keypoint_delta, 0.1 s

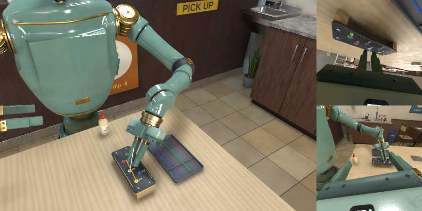R -316 365 480, 82 26 51, 57 -27 -77, 110. L -69 544 487, -39 72 -58, 82 -3 -58, 13. Camera 607, 1 57 82, 100 -1 0

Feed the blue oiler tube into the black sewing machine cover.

R500500500 L509488518515498491522512496
